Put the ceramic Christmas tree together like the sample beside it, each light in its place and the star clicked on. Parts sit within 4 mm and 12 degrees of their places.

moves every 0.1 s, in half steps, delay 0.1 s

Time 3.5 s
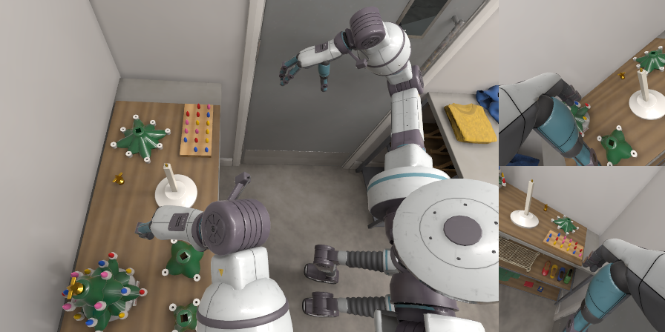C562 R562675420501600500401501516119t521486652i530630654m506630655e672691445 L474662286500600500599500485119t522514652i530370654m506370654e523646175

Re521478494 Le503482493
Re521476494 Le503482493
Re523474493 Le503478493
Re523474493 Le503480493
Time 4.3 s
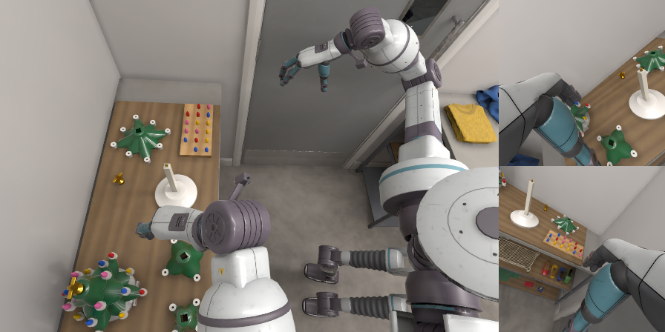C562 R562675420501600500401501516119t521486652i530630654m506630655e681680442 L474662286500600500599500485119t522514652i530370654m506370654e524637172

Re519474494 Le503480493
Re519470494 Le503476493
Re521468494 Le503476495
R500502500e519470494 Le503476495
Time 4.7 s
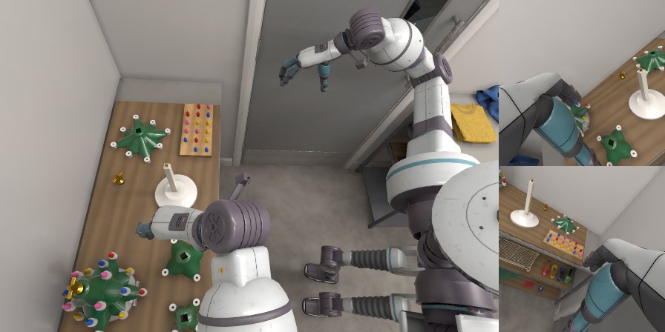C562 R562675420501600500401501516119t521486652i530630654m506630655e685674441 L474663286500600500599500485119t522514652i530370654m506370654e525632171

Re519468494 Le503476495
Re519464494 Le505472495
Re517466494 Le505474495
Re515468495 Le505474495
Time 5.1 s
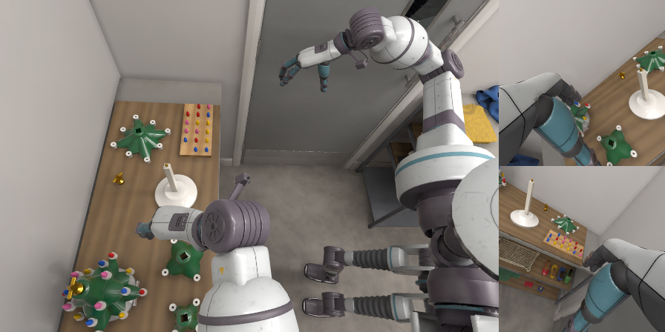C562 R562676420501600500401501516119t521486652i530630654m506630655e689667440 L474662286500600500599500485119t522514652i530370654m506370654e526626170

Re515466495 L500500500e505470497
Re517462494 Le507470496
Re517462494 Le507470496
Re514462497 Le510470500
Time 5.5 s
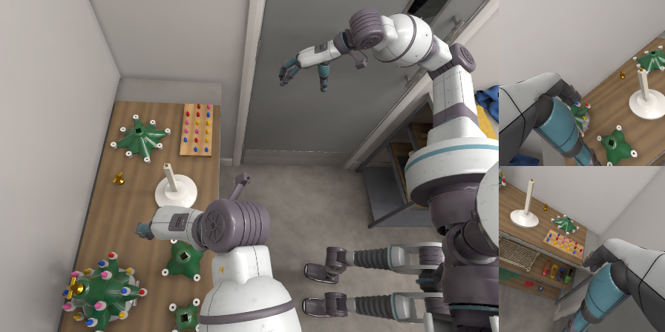C562 R562676420501600500401501516119t521486652i530630654m506630655e693659439 L474662286500600500599500486119t522514652i530370654m506370654e527620170

R500498500e514458497 L500500500e512466498
Re514456497 Le512464500
R500500500e512462500 Le513470502
Re510462500 L502498500e515468501
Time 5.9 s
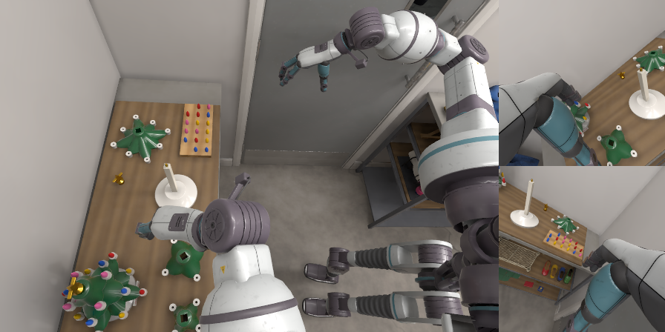C562 R562676420501600500401501516119t521486652i530630654m506630655e696650438 L474663286500600500599500485119t522514652i530370654m506370654e529613170

Re510464500 Le515468501
R502500500e508470500 Le513476502
Re506478501 L500502500e511482502
Le511480502
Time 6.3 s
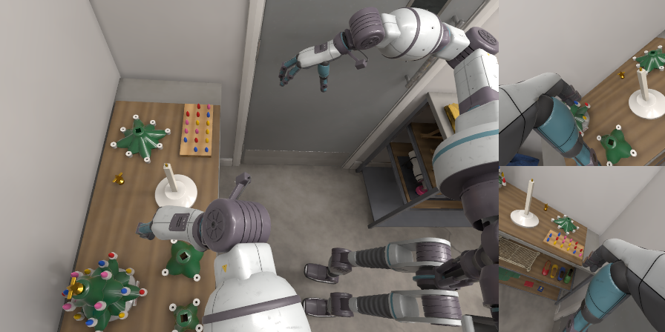C562 R562676420501600500401501516119t521486652i530630654m506630655e698643438 L474663286500600500599500485119t522514652i530370654m506370654e532607170

L500498500
R500498500e502488502 Le506490501
R500494500e500490500 L500494500
Re500492500
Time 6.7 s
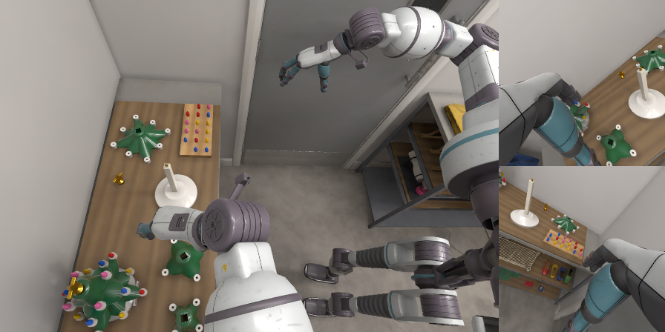C562 R562676420501600500401501516119t521486652i530630654m506630655e698640438 L474663286501600500599499486119t522514652i530370654m506370654e533605171

R502502500
L500496500
hold
hold
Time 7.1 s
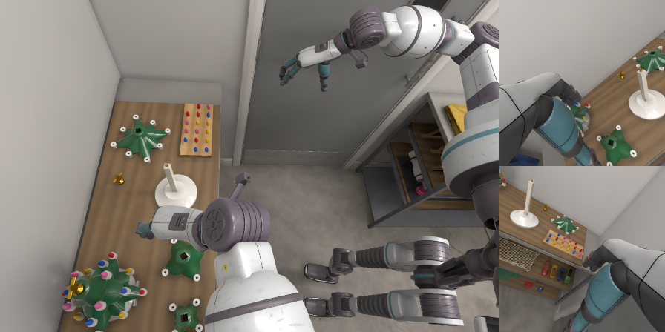C562 R562675420501600500401501516119t521486652i530630654m506630655e699639438 L474662286500600500599500485119t522514652i530370654m506370654e534604171

hold
hold
Re498512500
Re496526499 Le502500500
Re495532497
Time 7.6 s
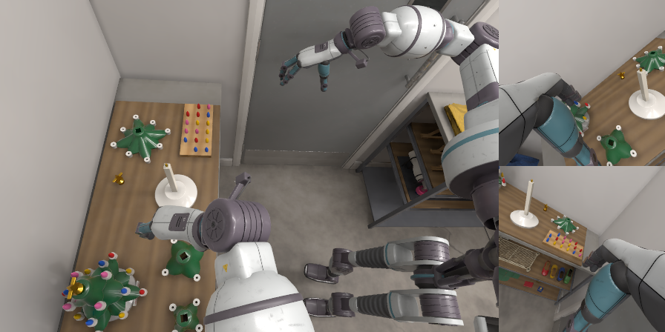C562 R562675420501600500401501516119t521486652i530630654m506630655e698640438 L474662286500600500599500485119t522514652i530370654m506370654e534604171

Re495530497
Re495532497
Re489534496
R500498500e491534496
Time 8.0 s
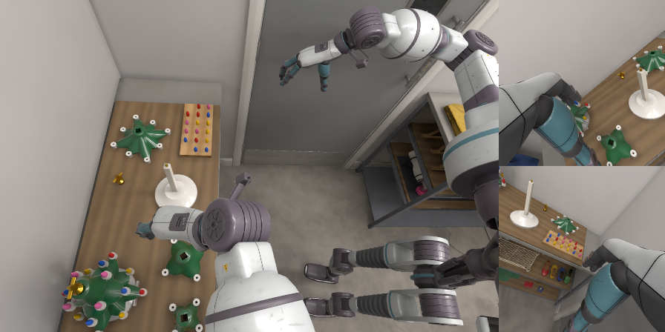C562 R562675420501600500401501516119t521486652i530630654m506630655e697647438 L474662286500600500599500485119t522514652i530370654m506370654e534604171

Re493534495
Re489536494
Re489538494
Re484540493
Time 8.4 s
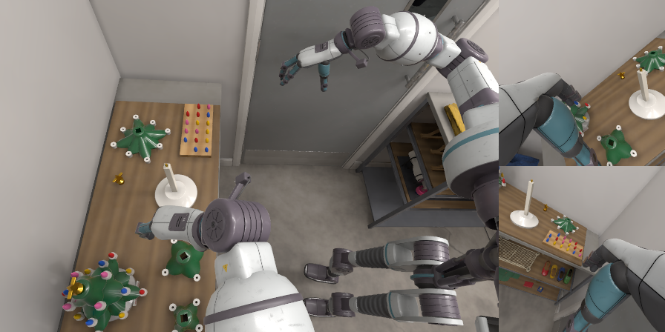C562 R562675420501600500401501516119t521486652i530630654m506630655e695654437 L474662286500600500599500485119t522514652i530370654m506370654e534604171

Re486540493
R500498502e486540491
Re486540491
Re482544489
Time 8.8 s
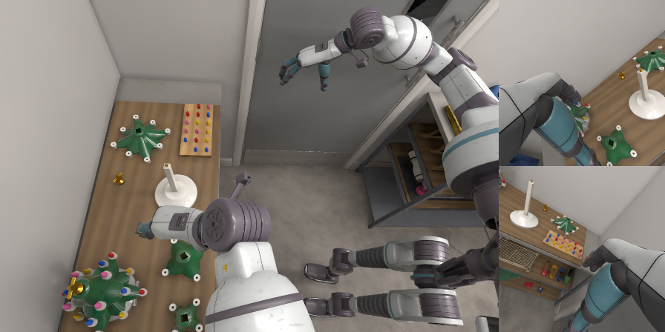C562 R562675420501600500401501516119t521486652i530630654m506630655e692663435 L474662286500600500599500485119t522514652i530370654m506370654e534604171

R500500500e477546488
Re475546487
Re475546487
Re472548485
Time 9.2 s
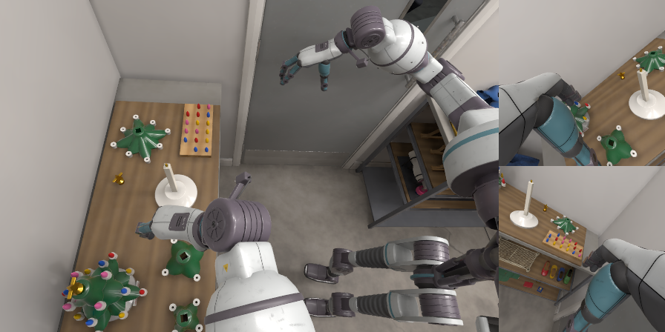C562 R562675420500600500401500516119t521486652i530630654m506630655e688672432 L474662286500600500599500485119t522514652i530370654m506370654e534604171

Re470548484
Re468548482
Re467548480
R500500502e465548479
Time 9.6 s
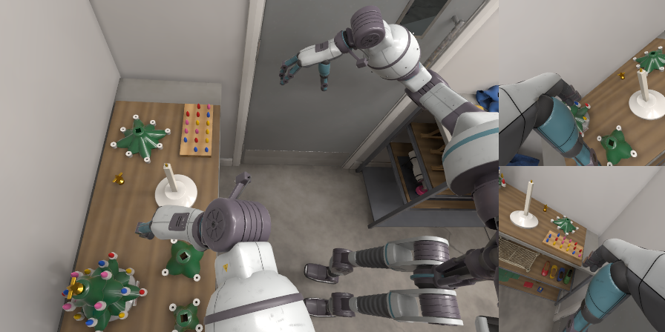C562 R562675420500600499401500516119t521486652i530630654m506630655e682683429 L474662286500600500599500485119t522514652i530370654m506370654e534604171

Re461548477
R500500500e460546475
Re470532484
hold
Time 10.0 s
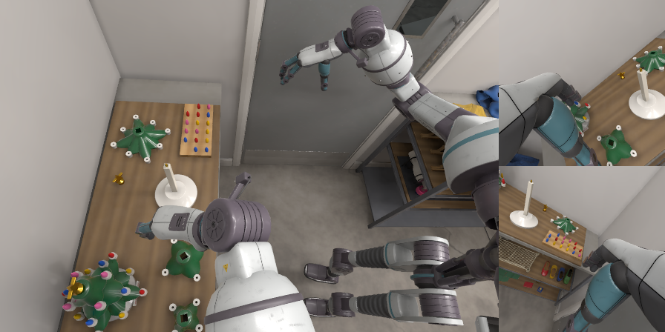C562 R562675420500600499401500516119t521486652i530630654m506630655e674694423 L474662286500600500599500485119t522514652i530370654m506370654e534604171

hold
hold
hold
hold
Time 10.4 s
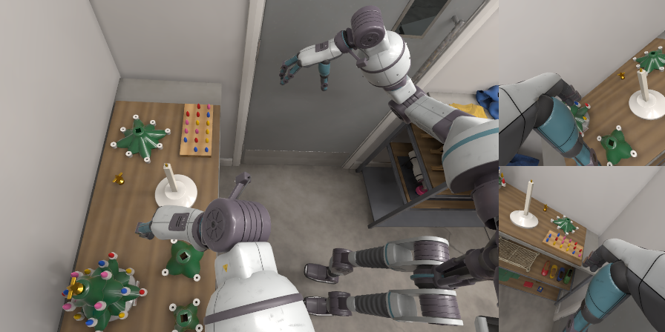C562 R562675420500600500401501516119t521486652i530630654m506630655e672695423 L474662286500600500599500485119t522514652i530370654m506370654e534604171

hold
B502496504
B504490511
B506483520
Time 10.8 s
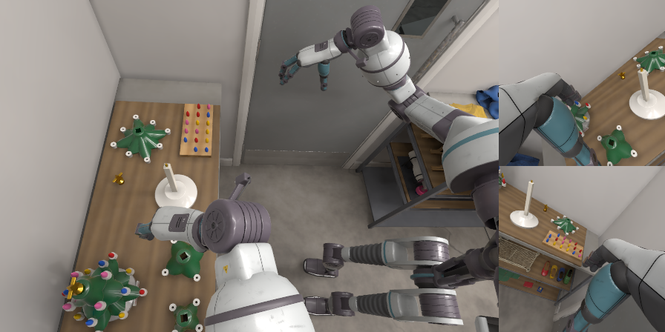C562 R561675420500600500401500515119t521486652i530630654m506630655e671695423 L474662285500600500599500486119t522514652i530370654m506370654e534604171

B509476526
B511471531
B513468535
B514467537
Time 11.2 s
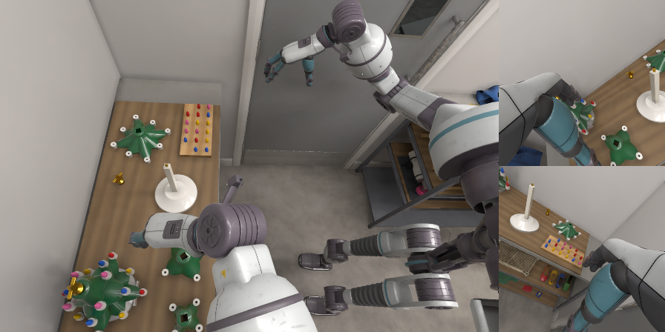C562 R549675422500600500400501508119t521486652i530630654m506630655e658695434 L471662282500600500600500493119t522514652i530370654m506370654e540604172

B514466538
B513467537
B512470534
B511473530
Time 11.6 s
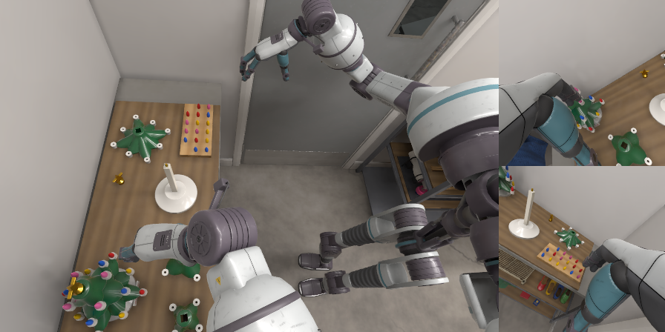C562 R527675425501600500400501496119t521486652i530630654m506630655e637695448 L467662276500600500600500505119t522514652i530370654m506370654e548604175

B509478525
B506484518
B504491510
hold
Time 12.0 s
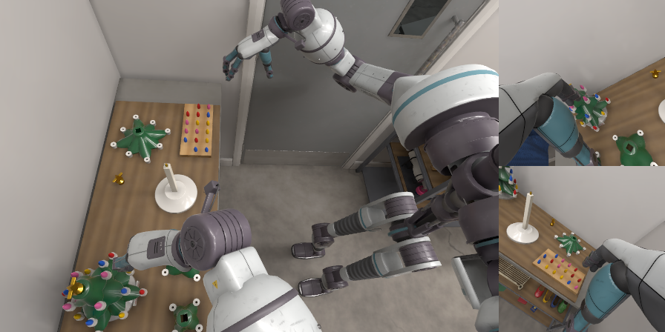C562 R515675426501600500401501489119t521486652i530630654m506630655e621695456 L465662273500600500599500512119t522514652i530370654m506370654e553604177

hold
hold
hold
hold
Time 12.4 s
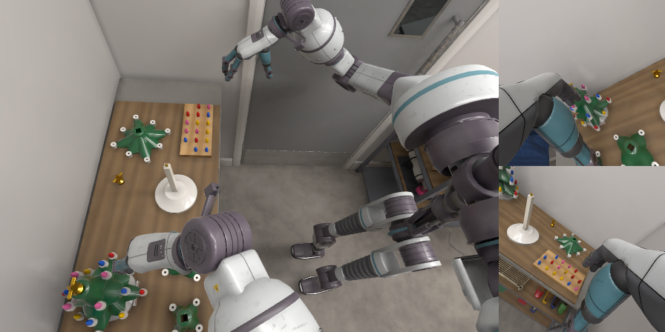C562 R515675425501600500401501489119t521486652i530630654m506630655e620695457 L465662272500600500599500512119t522514652i530370654m506370654e553604177

hold
hold
hold
hold
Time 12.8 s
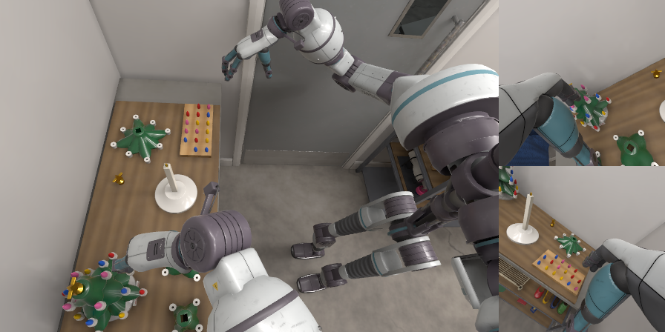C562 R514675425501600500401501489119t521486652i530630654m506630655e620695457 L465662272500600500599500512119t522514652i530370654m506370654e553604177

hold
Ri498500500m500484500
Ri495500500m500452488
Ri493500499m502432459
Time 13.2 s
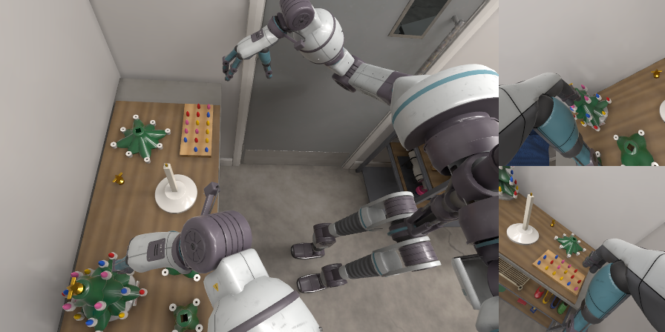C562 R515675425501600500401501489119t521486652i529630654m506626655e620695457 L465662272500600500599500512119t522514652i530370654m506370654e553604177

Ri494500499m503445442
Rm503474454
hold
Rm500499494
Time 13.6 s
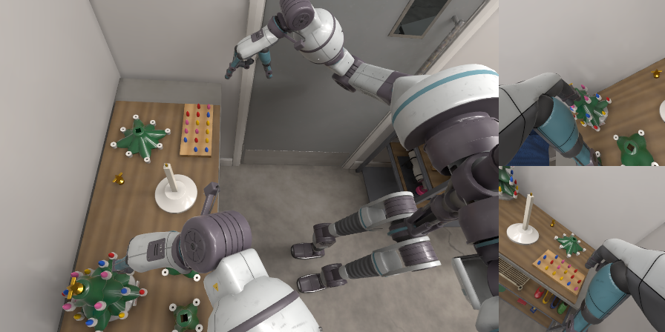C562 R515675425501600500401501489086t521486652i522629653m508555599e620695457 L465662272500600500599500512119t522514652i530370654m506370654e553604177

Rm500500498
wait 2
Li498500500m500512500
Li495500500m500541491
Li493500499m501566465
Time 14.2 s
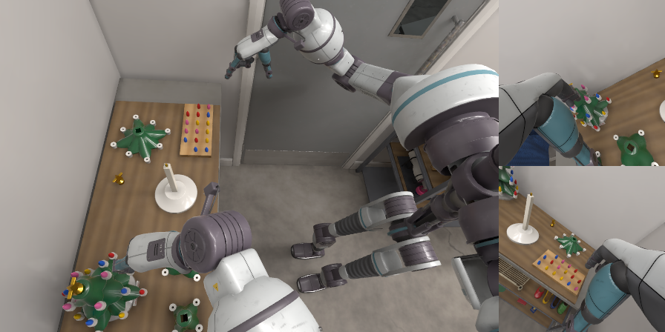C562 R515675425501600500401501489085t521486652i522629653m509554593e620695457 L465662272500600500599500512119t522514652i529370654m506378654e553604177

Li494500499m502558445
hold
Lm501509474
Lm501502490
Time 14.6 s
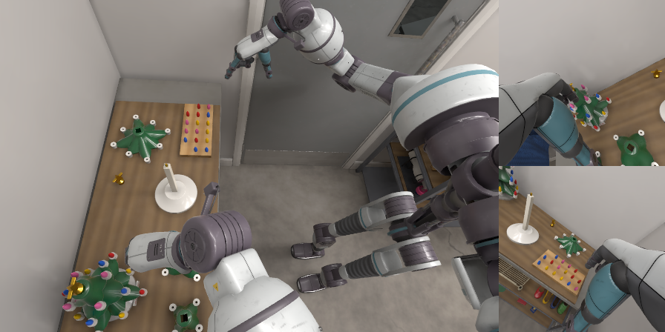C562 R515675425501600500401501489085t521486652i522629653m509554593e620695457 L465662272500600500599500512086t522514652i522371653m507444600e553604177

hold
hold
Lm500500499
R492504497498500500500t500503501i500490502 L502500500t500497501i500510502
R470512494494502500500t500506501i500487502 L508500499t500494501i500513502
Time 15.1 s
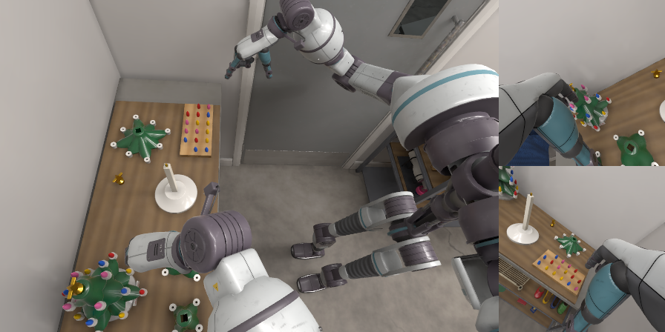C562 R514675425501600500401501489085t521486652i522629653m509554593e620695457 L465662272500600500599500512085t522514652i522371653m508445593e553604177

R447520490490506501500t500509501i500486501 L512502499500502500500t500491501i500514501
R425528485486508501500t500510500i500488500 L514502499t500490500i500512500
R411536480482508501500t500510500i500489500 L516502497t500490500i500511500
R401538479482508503500t500510500i500490500 L518500497500502500500t500490500i500511500
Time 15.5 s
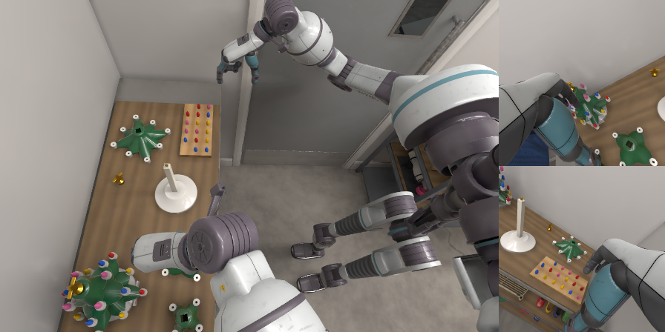C562 R502680422501600491400500493065t522497653i522611654m509554593e614695456 L468662272500600500599500511065t522503653i522389654m508445593e554604176

R399540479482510505500t500511500i500490500e442524468 L522500497t500490500i500510500
R401540477480510505500t500511500i500494500 L526500498500502500500t500489500i500506500
R401540477480510505500t500511500i500495500 L528502498500502500500t500489500i500505500
R401540477482510505500t500505500i500499500 L528502496500504498500t500494500i499500500
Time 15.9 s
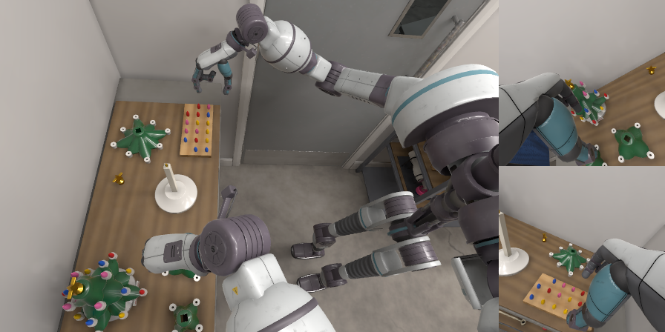C562 R481688417499597477400499500046t522510653i522600654m509554593e602698451 L473662271499600500600501510047t522490653i522400654m508445593e557605174

R401540477482510503500t500505500i500492500m500500499 L530502496500504498500t500495500i500508500m500500499e515496485
R401542477480510503500t500499500i499500500m499500500 L530500496t500501500i500501500m501500500e517494483
R401542477480510505500t500503500i500499500m499500500 L532500496500502500500t500498500i500501500e517498483
R401542477482510505500t500503500i500498500m500500501 L530500496500504500500t500498500i500501500e515500485
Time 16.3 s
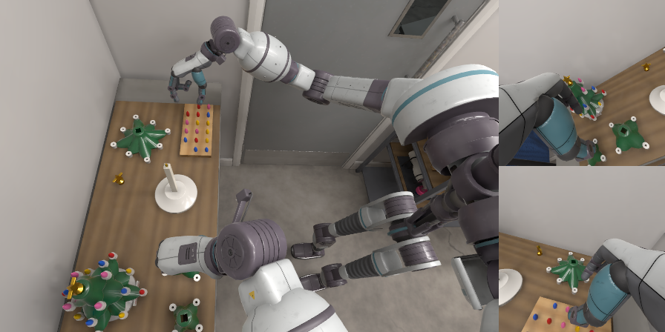C562 R460697411497593463400499507040t522515653i522596654m508554593e588702442 L479662271500600500600500508040t522485653i522404654m509445593e560604171

R401544477482510505500t501516499i502484498m501500497 L528502498t500486499i501514499m500500498e513500487
R401544477482510505500t500501500i499500500m501500500 L524500498500502498500t500498500i500499500m499500500
R403544477482510505500t499500500i499505500 L522500497500502498500t499500500i500496500
R405550478482510503500t499495500i499509501 L522504497500502500500
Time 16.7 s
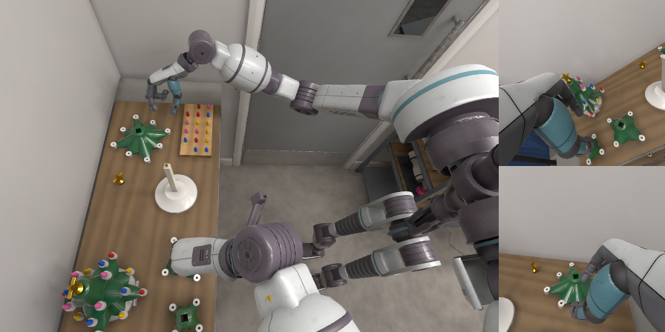C562 R439705406492587451401499513029t522523653i522591654m509554592e575705430 L485662270500600500600500506031t522478653i522409654m509445592e563604168

R407552478482510503500 L520502499500502500500t500501500
R413552480482510503500t500499500 L518498499500502500500
R429554483486510503500 L516500499
R453552489490508503500 L514502499500502500500
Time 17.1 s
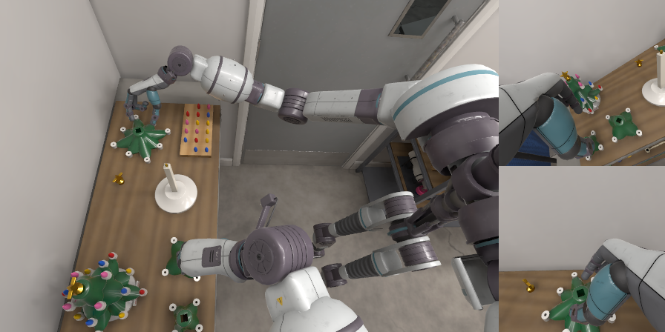C562 R420716401489579440402501519036t521519653i521597655m509554593e562704418 L489663270499600500600501504035t521480653i522404654m508445593e565605166

R474542494494506504500 L510500499
R490522497
hold
hold
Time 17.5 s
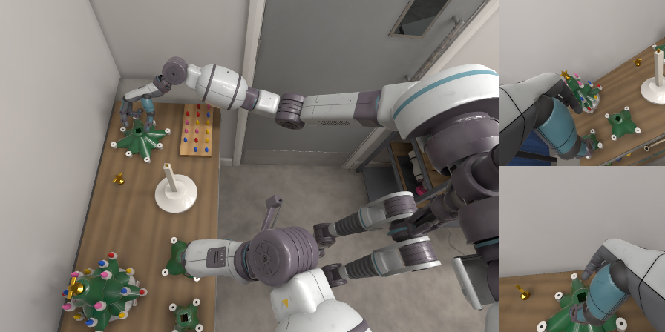C562 R415723400486576437402501522036t521519653i521597655m509554593e558705413 L491663270499600500600501504035t522480653i522404654m508445593e566605165

hold
R502518500
R502532502 L500500500
R502536500
